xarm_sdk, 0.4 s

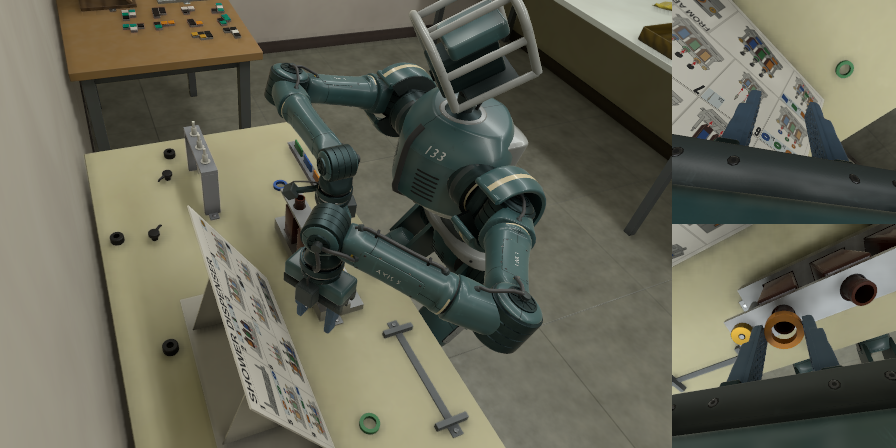R 357 85 173, 0 -1 -100, -17 -99 1, 38. L 471 292 230, 0 0 -100, -53 85 0, 47. Base. Camera 724 798 995, -34 -64 -69, -92 39 9
right.set_servo_cartesian([356.6, 84.9, 173.3, 179.7, 0.1, -9.9])
right.set_gripper_position(294)
left.set_servo_cartesian([470.5, 292.0, 230.4, -179.9, 0.2, -148.2])
left.set_gripper_position(364)
base.move(0.0, 0.0, 0.0)

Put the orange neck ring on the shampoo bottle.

right.set_servo_cartesian([356.9, 84.8, 164.1, 179.6, 0.1, -9.9])
right.set_gripper_position(256)
left.set_servo_cartesian([470.5, 292.1, 230.4, -179.9, 0.2, -148.2])
base.move(0.0, 0.1, 0.0)
